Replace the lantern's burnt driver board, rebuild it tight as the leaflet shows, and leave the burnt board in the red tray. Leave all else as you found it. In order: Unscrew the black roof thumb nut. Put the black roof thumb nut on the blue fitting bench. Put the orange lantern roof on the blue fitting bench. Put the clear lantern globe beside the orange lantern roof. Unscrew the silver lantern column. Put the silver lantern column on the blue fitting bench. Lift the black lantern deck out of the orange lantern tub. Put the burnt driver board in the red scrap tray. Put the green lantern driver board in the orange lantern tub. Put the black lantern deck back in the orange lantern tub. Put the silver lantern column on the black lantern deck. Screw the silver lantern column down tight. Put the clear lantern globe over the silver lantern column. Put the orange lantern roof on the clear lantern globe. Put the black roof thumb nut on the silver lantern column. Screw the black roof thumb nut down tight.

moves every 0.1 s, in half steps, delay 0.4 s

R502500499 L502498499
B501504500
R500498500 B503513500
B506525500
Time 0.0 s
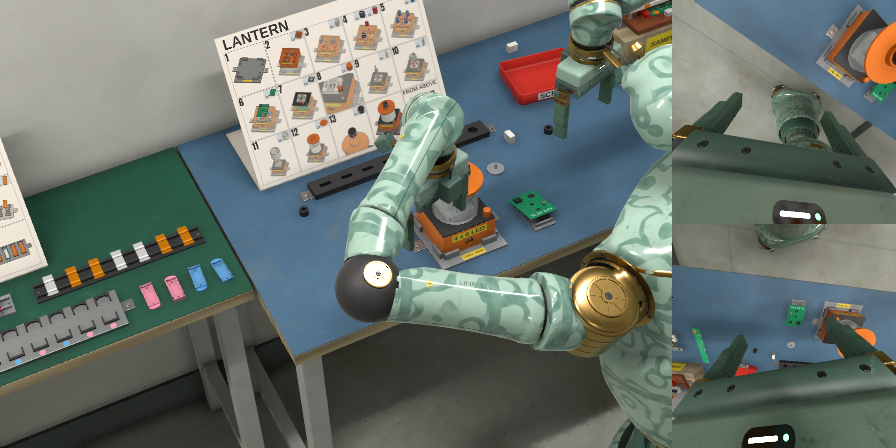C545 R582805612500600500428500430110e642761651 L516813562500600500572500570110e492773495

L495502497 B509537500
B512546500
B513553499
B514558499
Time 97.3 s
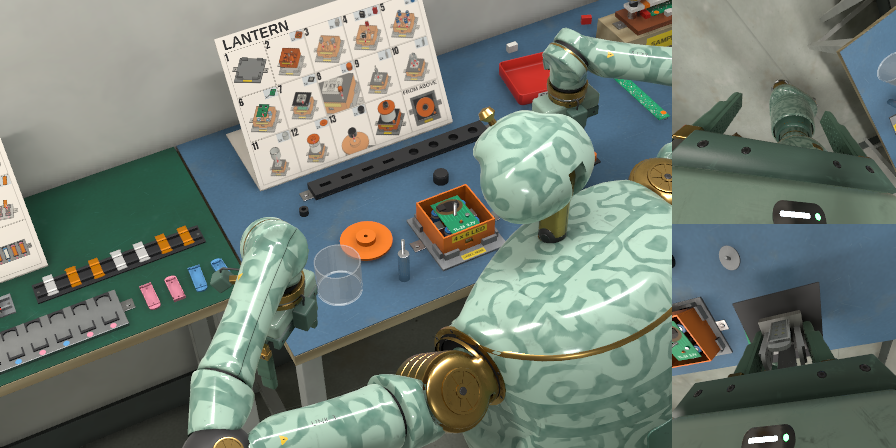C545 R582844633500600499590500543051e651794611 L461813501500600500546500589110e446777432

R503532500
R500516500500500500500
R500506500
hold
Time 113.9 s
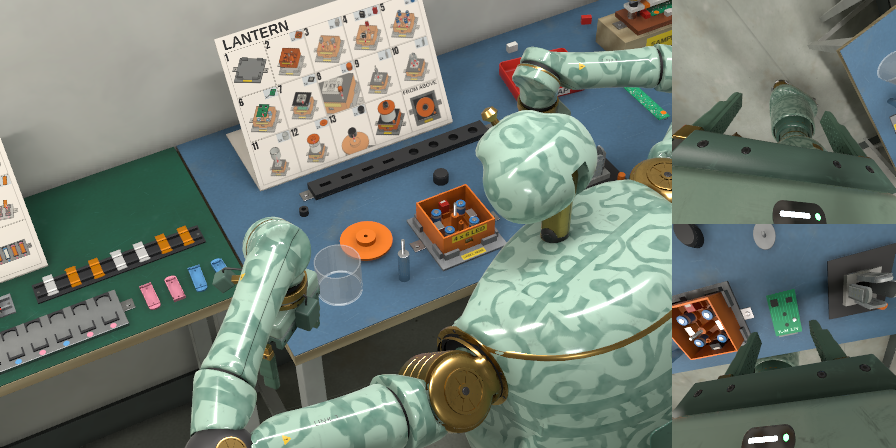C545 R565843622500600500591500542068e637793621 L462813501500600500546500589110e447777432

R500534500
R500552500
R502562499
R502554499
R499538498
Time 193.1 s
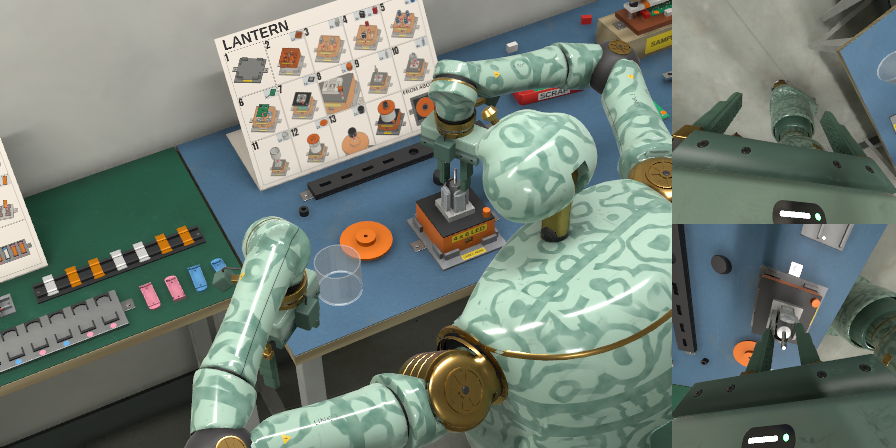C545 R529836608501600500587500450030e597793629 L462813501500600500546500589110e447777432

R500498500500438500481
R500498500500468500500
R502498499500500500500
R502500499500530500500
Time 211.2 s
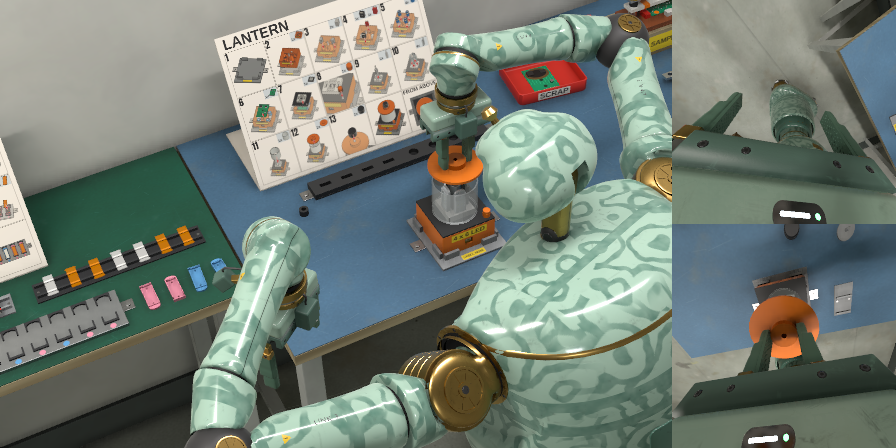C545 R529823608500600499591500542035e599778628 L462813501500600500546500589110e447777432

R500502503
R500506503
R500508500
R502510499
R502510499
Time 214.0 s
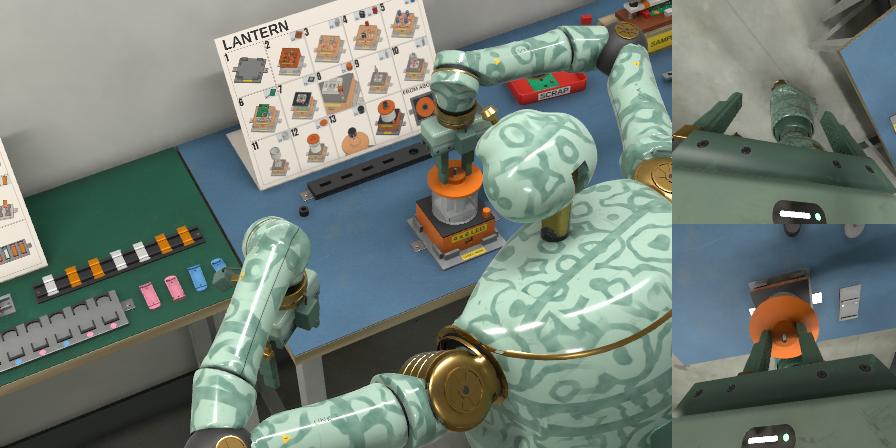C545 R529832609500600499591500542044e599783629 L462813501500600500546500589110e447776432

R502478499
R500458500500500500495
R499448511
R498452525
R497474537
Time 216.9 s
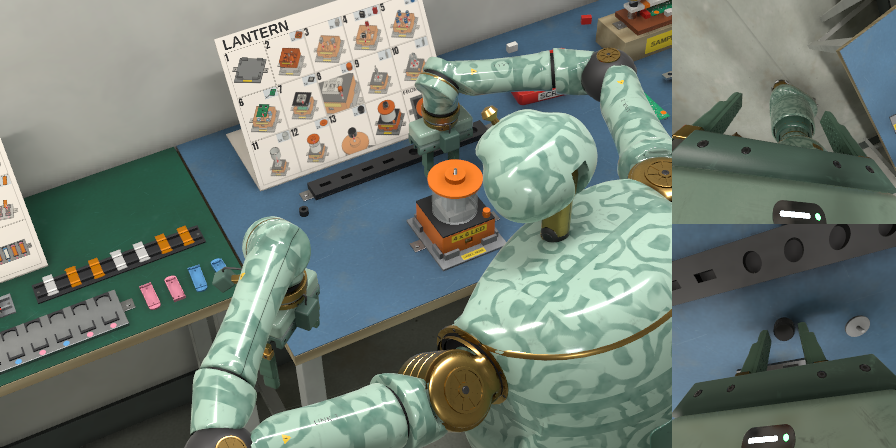C545 R525862643500600500591500542039e596797629 L462813501500600500546500589110e447776432

hold
hold
R500494500500500500497
R500476500
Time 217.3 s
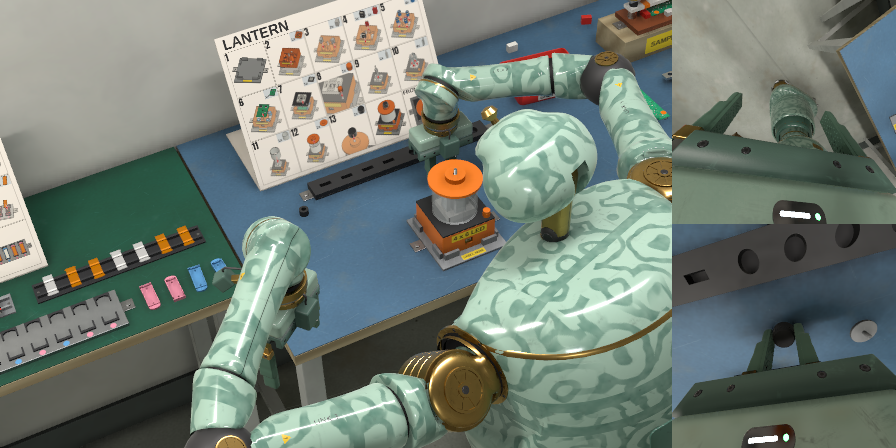C545 R525865643500600500591500542029e596799629 L462813501500600500546500589110e447776432

R502452499500498500497
R502430496500490500500
R502420490500476500500
R503424479500450500500
R505434472500428500500
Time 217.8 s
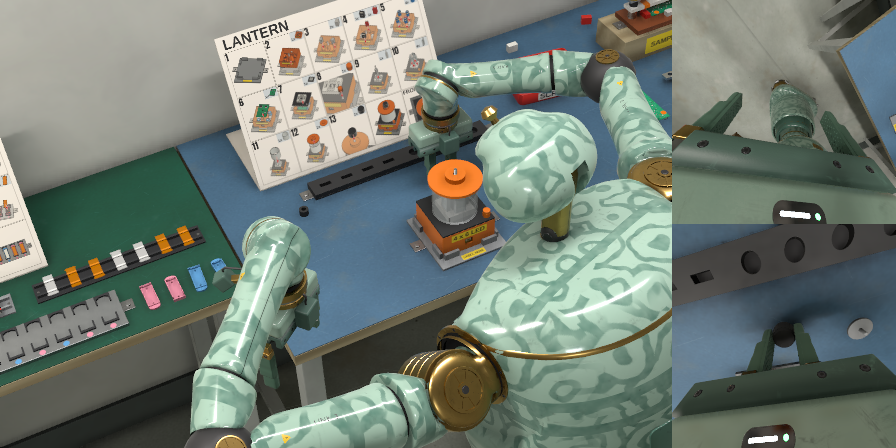C545 R525860643500600500591500542029e596796629 L462813501500600500546500589110e447776432

R505444466500414500500
R505450466500408500500
R504454465500406500500
R504456465500406500500
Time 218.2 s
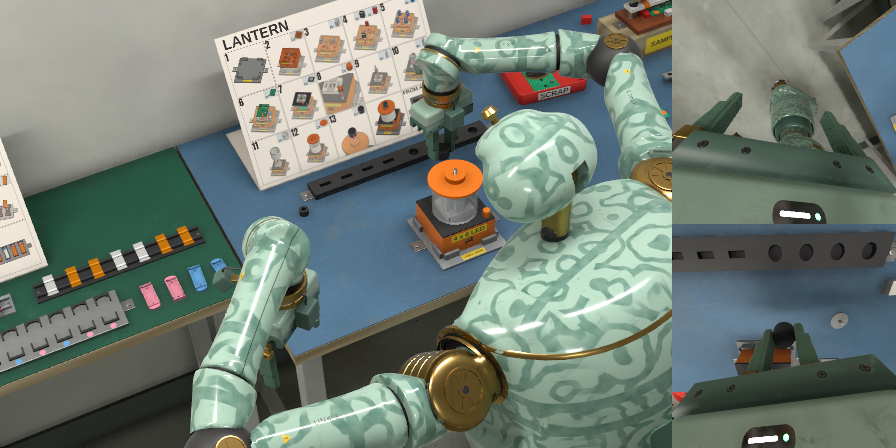C545 R525845640500600500576500565029e597789629 L462813501500600500546500589110e447776432

R504462465499406498500
R505468466500408500500
R505476469500418500500
R505480472500426500500
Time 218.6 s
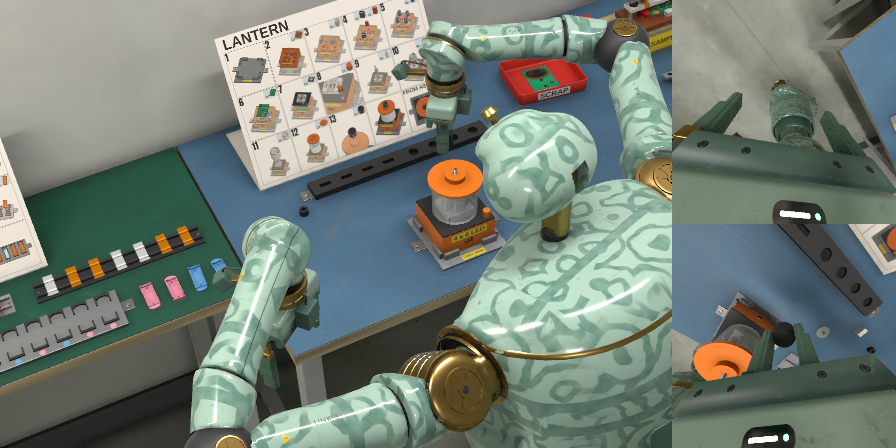C545 R526833632499600500507500600029e600779628 L462813501500600500546500589110e447776432

R502484475500434500500
R503488476500436500500
R505488472500428500500
R505486469500418500500
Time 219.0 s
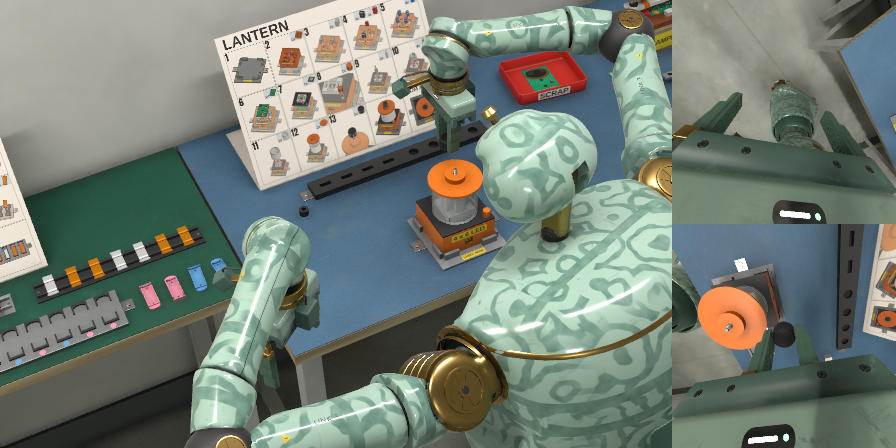C545 R527828626500600500451500587029e600776627 L462813501500600500546500589110e447776432

R503488473500428500500
R503492479500442500500
R503494479500444500500
R503494476500440500500
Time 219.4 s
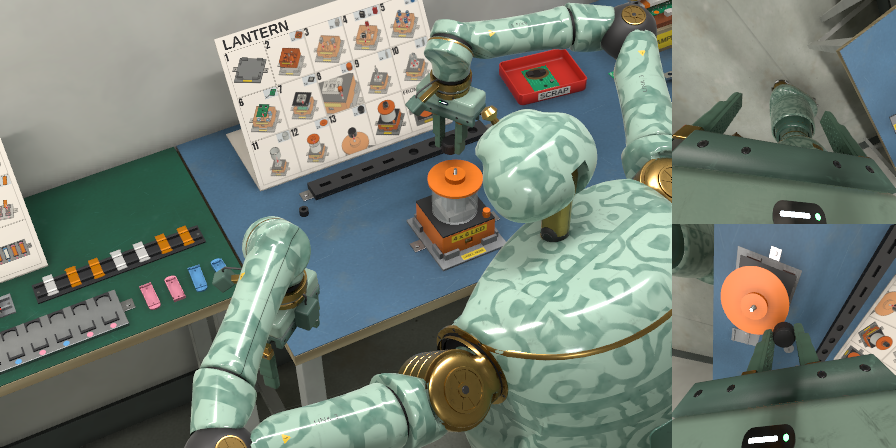C545 R528825620499600500413499549029e601773626 L462813501500600500546500589110e447776432

R503492476500438500500
R504494478500440500500
R503496479500444500500
R503498482500448500500
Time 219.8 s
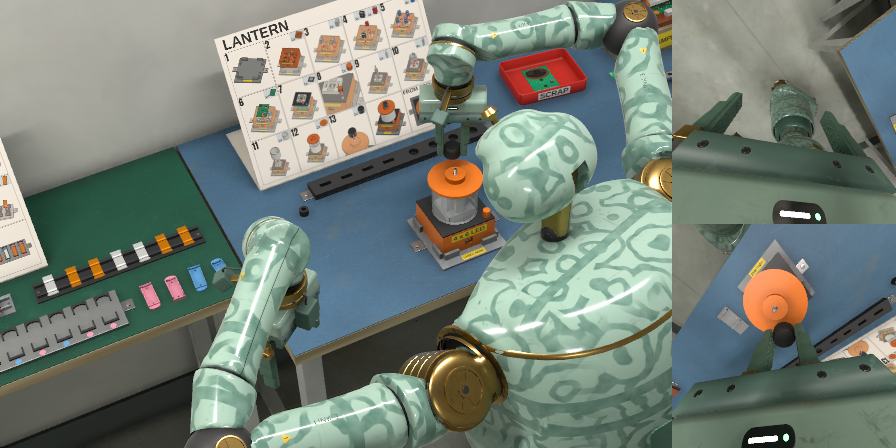C545 R528824615499600500400499503029e601770626 L462813501500600500546500589110e447776432

R503504485500458500500
R502510487500468500500
R501508492500480500500
hold
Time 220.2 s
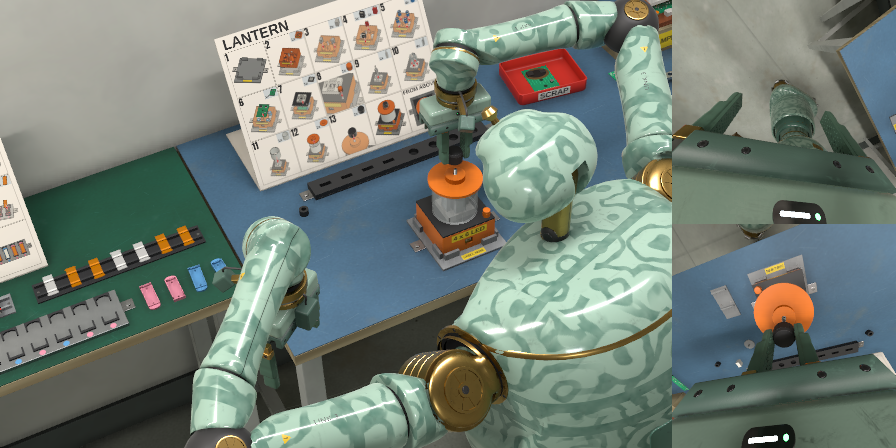C545 R529823610499600500411499455029e601768625 L462813501500600500546500589110e447776432

hold
hold
R503500500
R503502500
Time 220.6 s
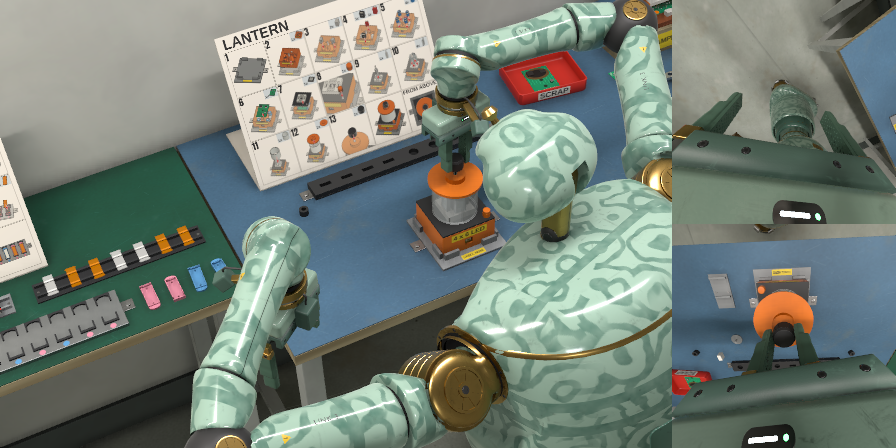C545 R529824608499600500419499441029e600769625 L462813501500600500546500589110e447776432

R503504500
R501506502
R500508500
R502510499
R502510499
R500510500
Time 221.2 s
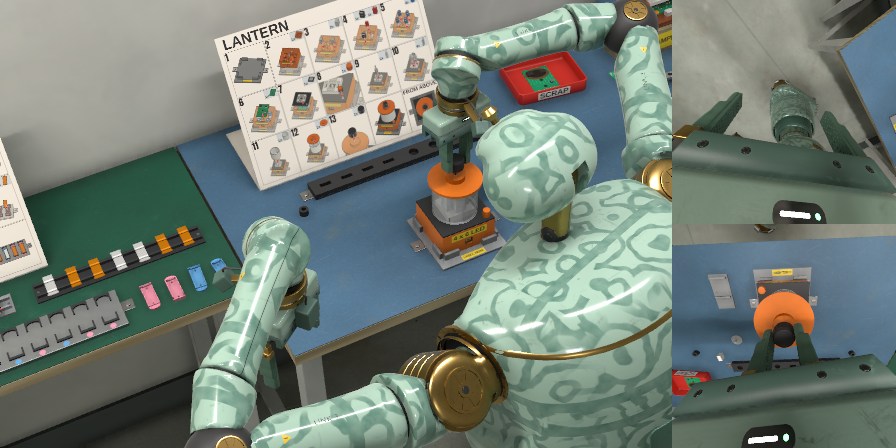C545 R529825608499600499419499442029e600769625 L462813501500600500546500589110e447776432

R500510500
R500510500
R500500500
hold
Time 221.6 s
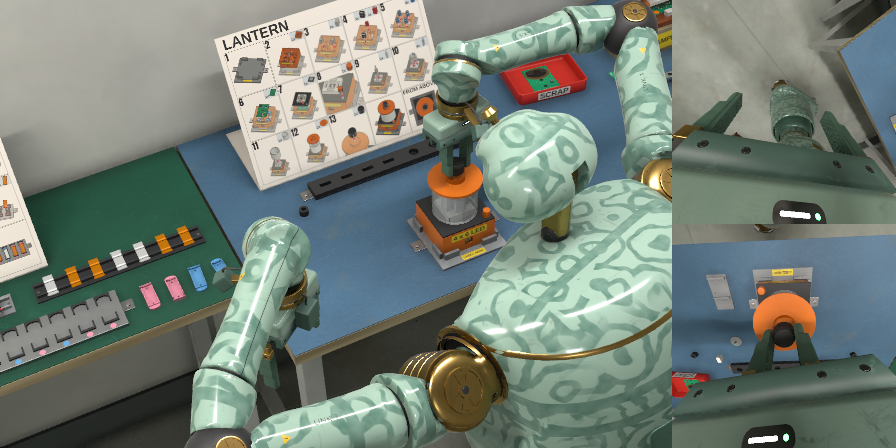C545 R529827608500600499419499442029e600770626 L462813501500600500546500589110e447777432

hold
hold
hold
hold
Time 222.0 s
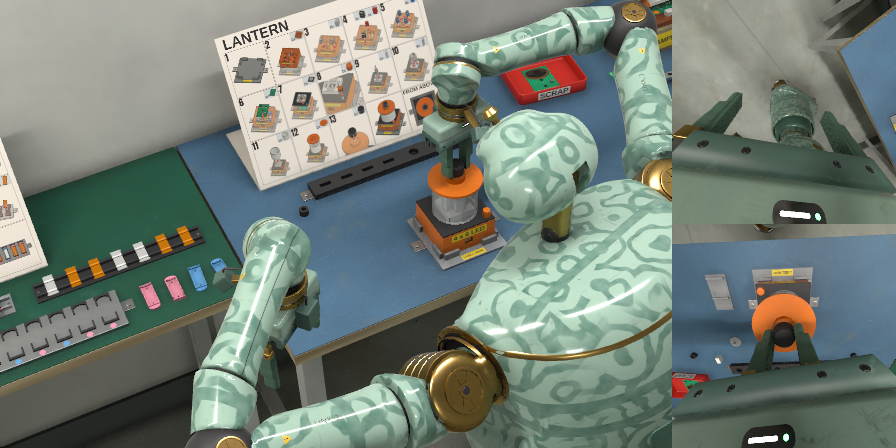C545 R529828608500600500419499442029e600770626 L462813501500600500546500589110e447777432

R501500502
R501502502500504500500
R501502502500528500500
R501502502500558500500
R501502502500586500500
R501502502500604500500
R501502502499612498500
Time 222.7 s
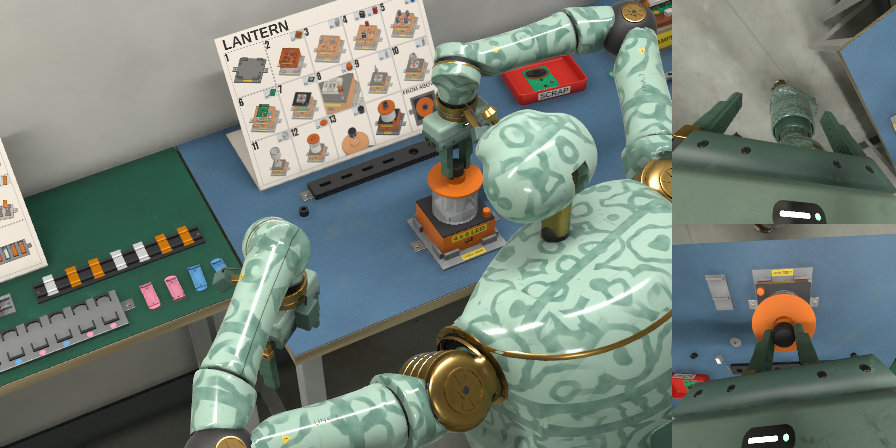C545 R529828608500600500417499445029e600771626 L462813501500600500546500589110e447776432

R501502502499614498500
R503502500500614500500
R503502500500614500500
R503502500499614498500
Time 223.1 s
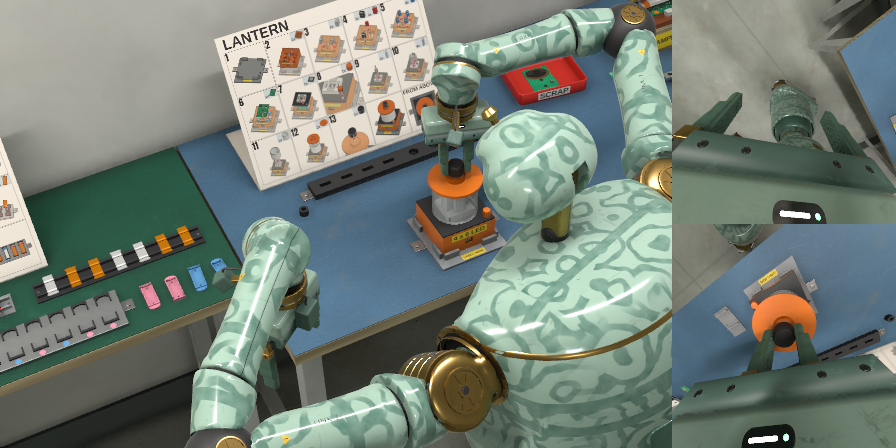C545 R529828608500600500400500509029e600773626 L462813501500600500546500589110e447776432

R503502500499612498500
R503502500499614498500
R503502500497614500500
R503502500498614501500
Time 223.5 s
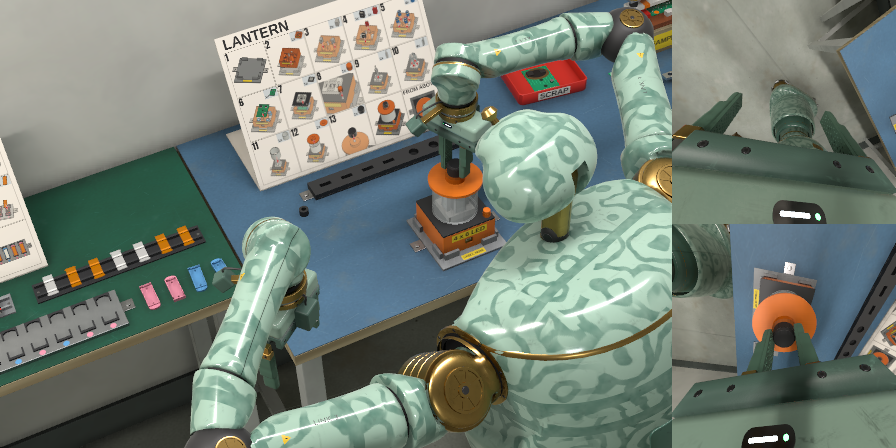C545 R529828608500600500434500575029e600775627 L462813501500600500546500589110e447776432

R503502500500612500500
R502502499499614498500
R500502500497614500500
R503502500497614500500
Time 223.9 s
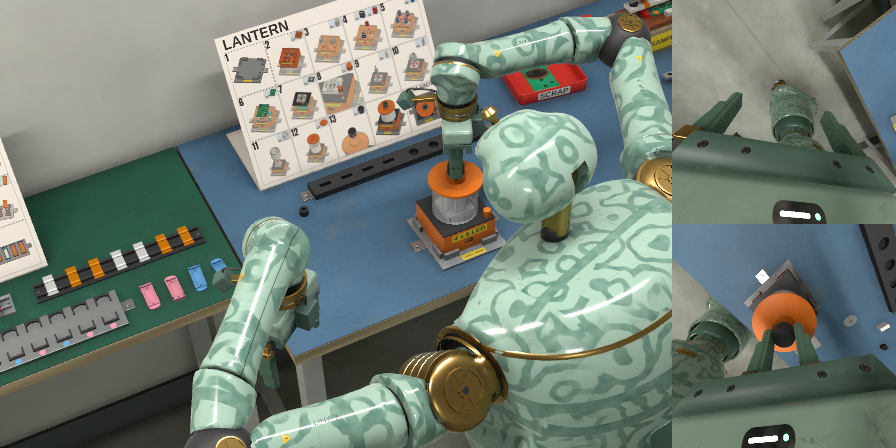C545 R529828608500600499513501599029e599778628 L462813501500600500546500589110e447776432

R503502500500614500500
R502502499500614500500
R500502500499612498500
R500502500497614500500
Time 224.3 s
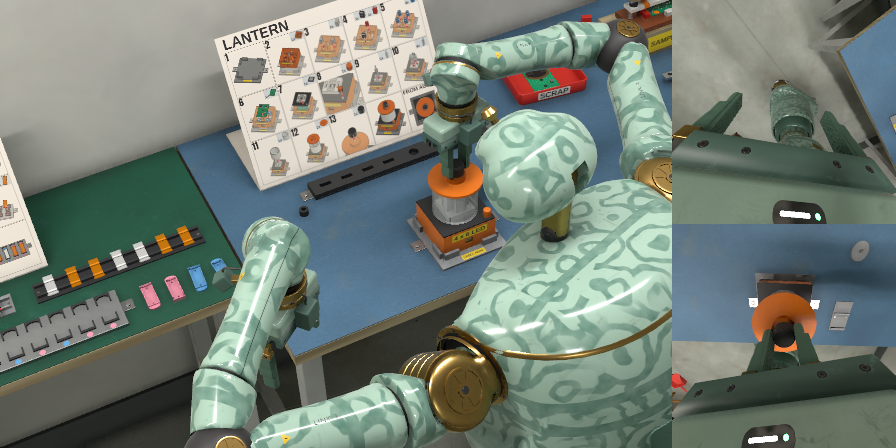C545 R529828608500600499589501546029e599783629 L462813501500600500546500589110e447776432

R500502500500612500500
R500502500500612500500
R500502500500610500500
R500502500500594500500
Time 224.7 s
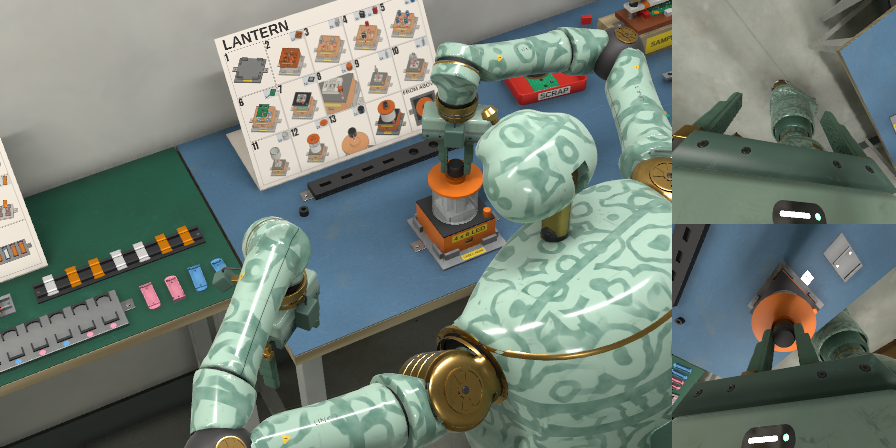C545 R529828608500600499593500462029e598787629 L462813501500600500546500589110e447776432

R500502500500572500500
R501502502498540501500
hold
hold
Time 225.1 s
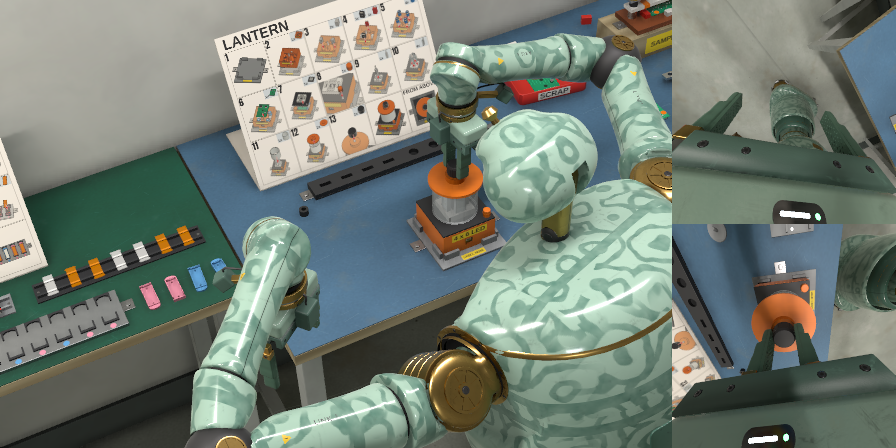C545 R529828608500600500543500410029e597791629 L462813501500600500546500589110e447776432

R500500500500500500500
hold
hold
hold
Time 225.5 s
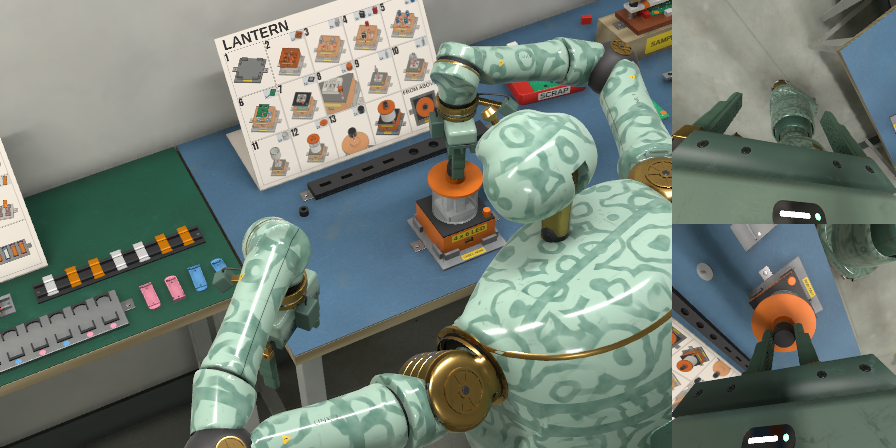C545 R529828608499600500509500400029e596793629 L462813501500600500546500589110e447776432

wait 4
R500500500500500500511
R500500500500496500500
R500500500500486500500
R502500499500464500500
R502500499500440500500
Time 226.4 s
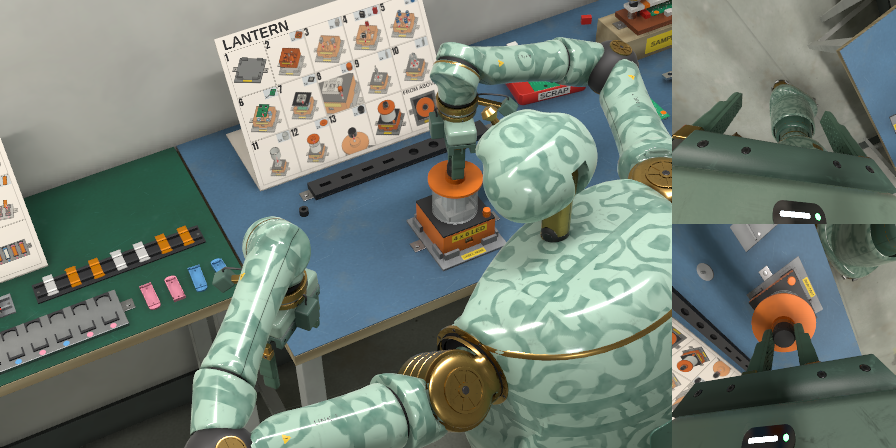C545 R529828608499600500509500400032e596793629 L462813501500600500546500589110e447776432

R502498499500416500500
R502498499500398500500
R502498499501390502500
R500500500501388502500
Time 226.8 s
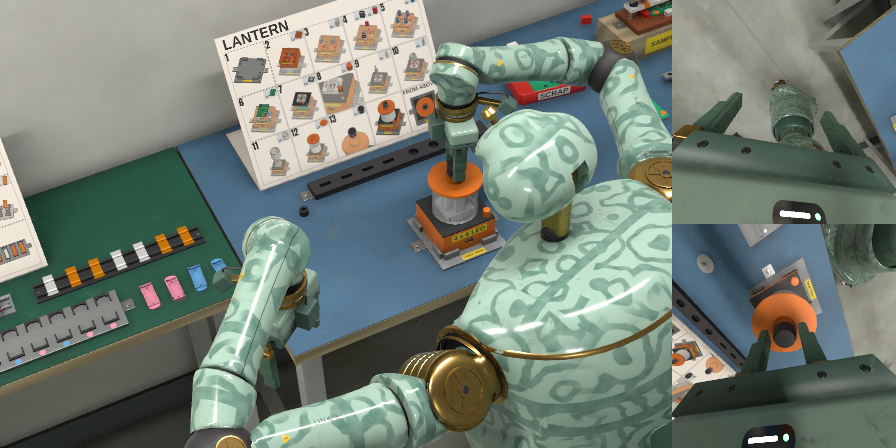C545 R529828608500600499529500404040e597791629 L462813501500600500546500589110e447776432

R500500500500388500500
R500498500500388500500
R502498499501388502500
R502498499501388502500
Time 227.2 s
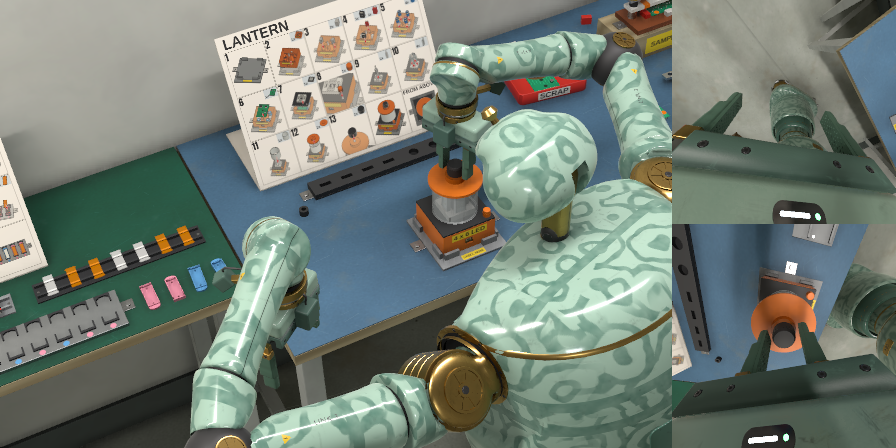C545 R529828608499600499582500443040e598788629 L462813501500600500546500589110e447776432

R502498499501388502500
R500500500501388502500
R502500499500388500500
R502498499500388500500
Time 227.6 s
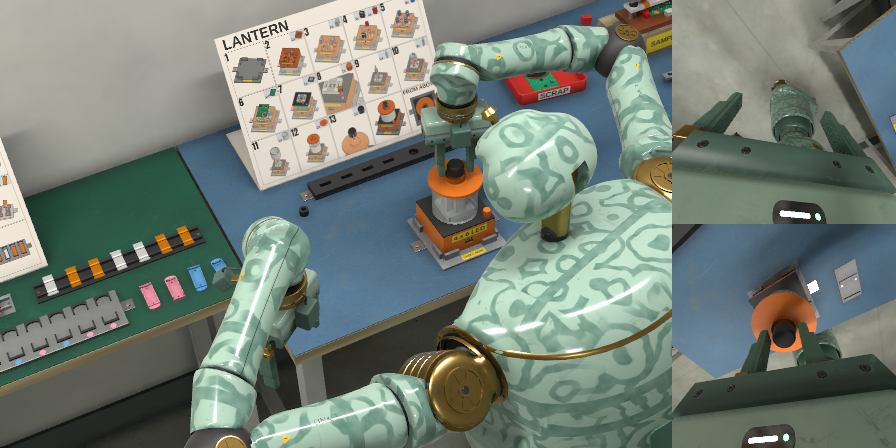C545 R529828608500600499597501525040e599784629 L462813501500600500546500589110e447776432

R500498500501388502500
R500498500501390502500
R502498499500388500500
R502500499500388500500
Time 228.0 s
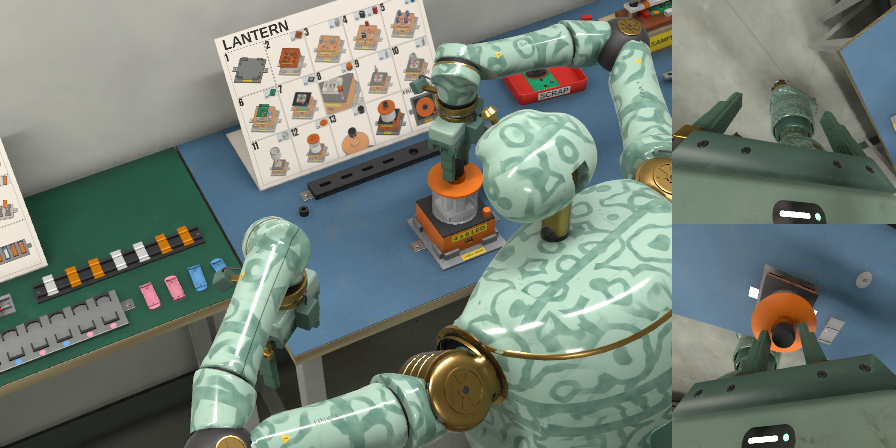C545 R529828608500600499545501590040e599780628 L462813501500600500546500589110e447776432

R500500500501388502500
R500498500501388502500
R502498499500388500500
R502498499500388500500
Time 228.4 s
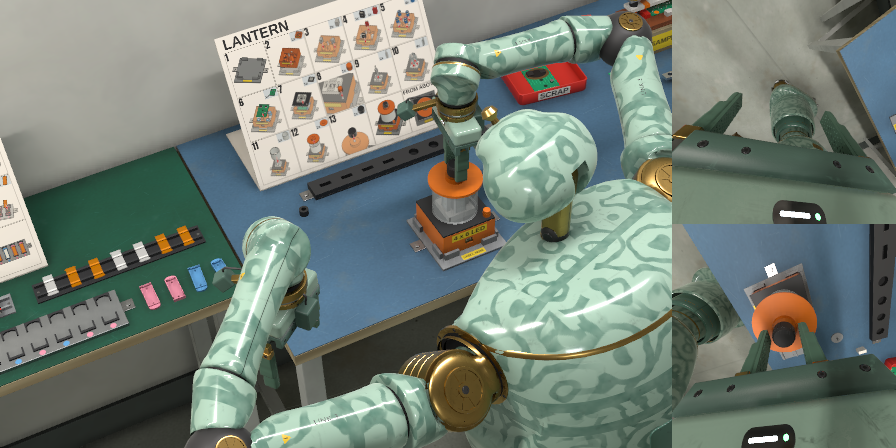C545 R529828608500600499461501592040e600777627 L462813501500600500546500589110e447776432

R500500500501388502500
R500500500501390502500
R502500499500406500500
R502498499502428499486
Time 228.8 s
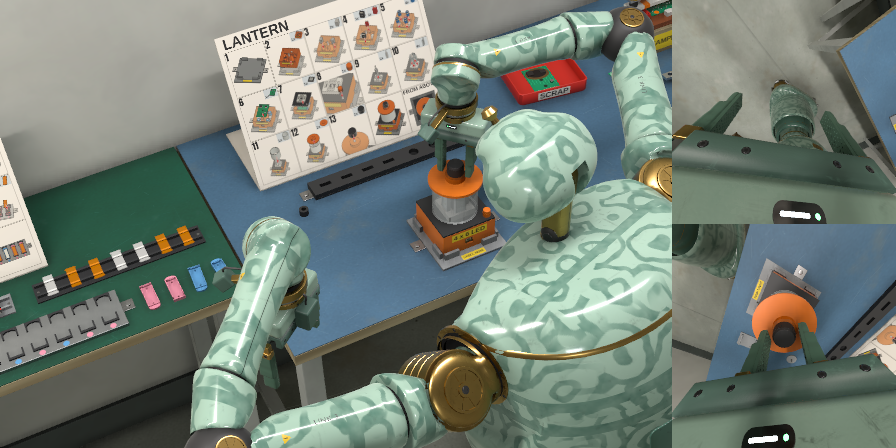C545 R529828608500600499405500530040e600774627 L462813501500600500546500589110e447776432

hold
R500498500500500500500
R502498499500532500500
R502498499500560500500
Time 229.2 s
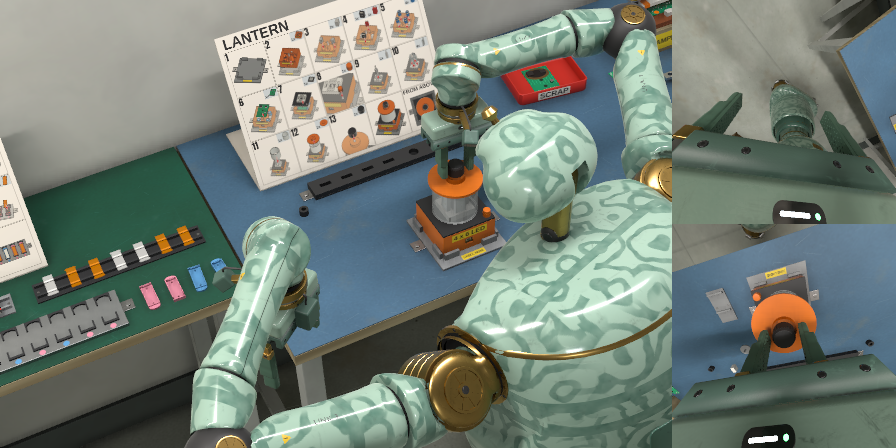C545 R529828608500600499415499448040e600771626 L462813501500600500546500589110e447776432

R502498499500586500500
R502498499500604500500
R502498499498610501500
R502498499498612501500
